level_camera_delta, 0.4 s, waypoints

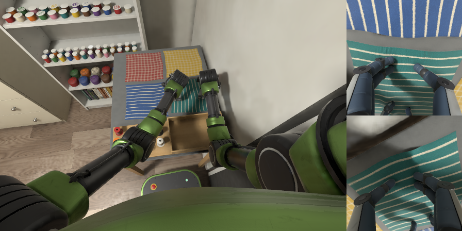R 175 791 543, 0 100 0, -20 0 -98, 39, tips 0 -28 145, 12 28 146, -12 28 146. L 21 790 530, 0 100 0, -8 0 100, 40, tips 0 29 146, 12 -29 147, -12 -29 147. Base. Camera 808, 0 90 44, 100 0 0

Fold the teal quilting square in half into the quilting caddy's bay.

R501494502499500500513t500490501i500509501m500509501 L499495505499500500524t500511500i500488501m500489500 B500500500
